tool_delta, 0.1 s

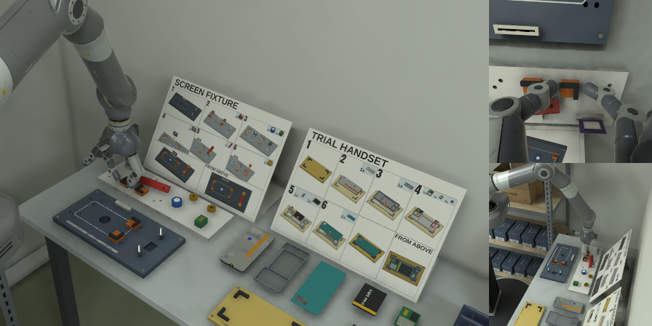R -283 921 1189, 0 100 0, -82 1 57, 34, tips 0 -29 176, 30 125 157, 0 28 178, -30 124 157. Base. Camera 964, 5 58 82, 100 -8 0

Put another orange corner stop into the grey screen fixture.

R500500508500500500499t500500500i500500500m500500500r500500500 B500500500
